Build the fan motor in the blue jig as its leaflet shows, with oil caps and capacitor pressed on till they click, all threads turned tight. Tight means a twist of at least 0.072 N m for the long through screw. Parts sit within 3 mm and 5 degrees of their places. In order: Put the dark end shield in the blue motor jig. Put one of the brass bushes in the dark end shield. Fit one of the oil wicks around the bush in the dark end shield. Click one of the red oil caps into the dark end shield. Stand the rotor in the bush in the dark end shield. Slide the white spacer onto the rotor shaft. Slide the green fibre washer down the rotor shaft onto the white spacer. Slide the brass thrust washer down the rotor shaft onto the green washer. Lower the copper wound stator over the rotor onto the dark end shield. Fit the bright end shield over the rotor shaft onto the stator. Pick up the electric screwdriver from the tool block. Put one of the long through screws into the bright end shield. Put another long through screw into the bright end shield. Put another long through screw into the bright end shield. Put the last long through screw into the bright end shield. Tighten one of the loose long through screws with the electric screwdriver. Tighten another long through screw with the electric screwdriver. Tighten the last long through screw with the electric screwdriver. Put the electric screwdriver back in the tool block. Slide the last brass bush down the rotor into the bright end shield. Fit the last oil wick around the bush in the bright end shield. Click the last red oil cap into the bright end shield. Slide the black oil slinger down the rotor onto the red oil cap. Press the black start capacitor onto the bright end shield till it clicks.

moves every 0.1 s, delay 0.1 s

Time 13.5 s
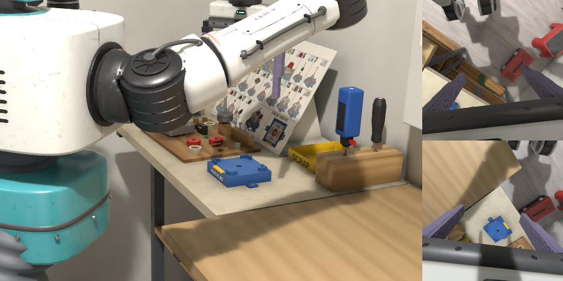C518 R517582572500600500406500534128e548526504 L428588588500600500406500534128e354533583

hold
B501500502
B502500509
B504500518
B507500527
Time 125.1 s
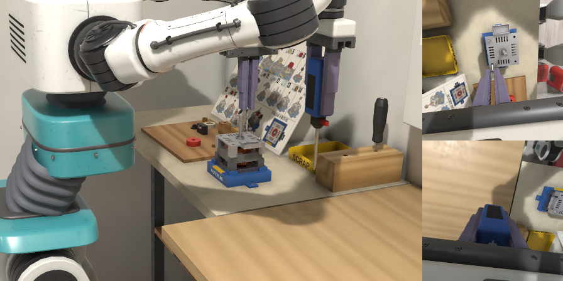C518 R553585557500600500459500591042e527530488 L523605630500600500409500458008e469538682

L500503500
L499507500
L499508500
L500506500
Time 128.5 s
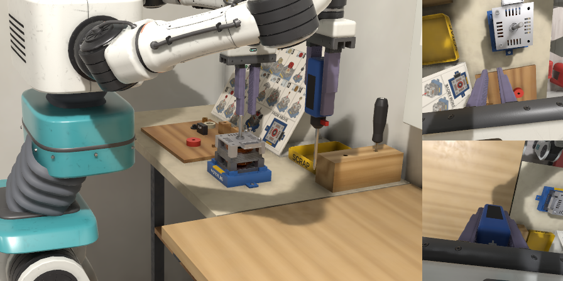C518 R553585557500600500459500591042e527530488 L524614648500600500409500458021e463543689

L502515544
L501515542
L501512533
L501507522
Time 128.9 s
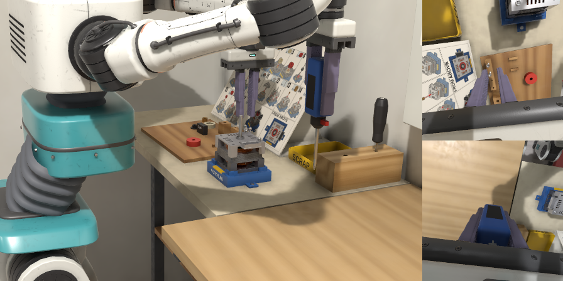C518 R553585557500600500459500591042e527530488 L525621666500600500409500458021e456548695

L500504511
hold
hold
hold
L500506499
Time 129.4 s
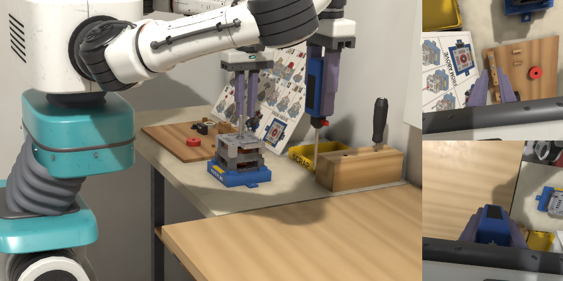C518 R553585557500600500459500591042e527530488 L525622671500600500409500458021e455549697

L499513498
L499515499
L499512500
hold
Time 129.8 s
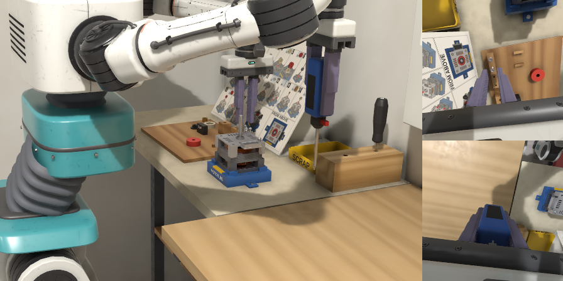C518 R553585557500600500459500591042e527530488 L525626670500600500409500458021e455551697

hold
L500500500
L500500500500500500479
Le499497500
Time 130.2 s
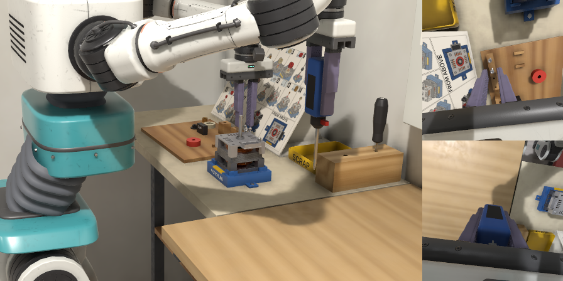C518 R553585557500600500459500591042e527530488 L525628670500600500409500458021e455552697

hold
hold
hold
hold
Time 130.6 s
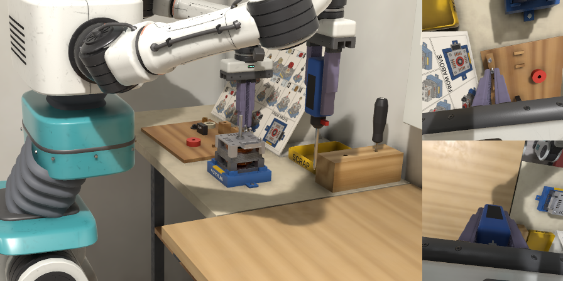C518 R553585557500600500459500591042e527531488 L525628670500600500409500458008e455551697

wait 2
L500490500
L500479499
L499465498
L497458495
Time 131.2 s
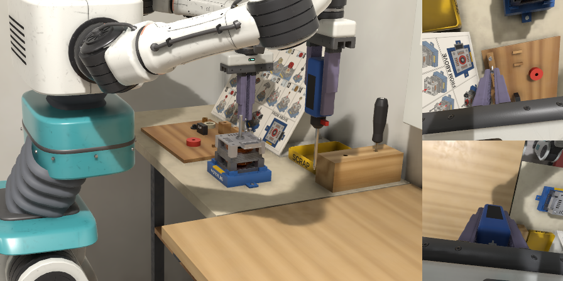C518 R553585557500600500459500591042e527531488 L525622670500600500409500458008e455549697

L493465481
L488478464
L485488455
L483493452
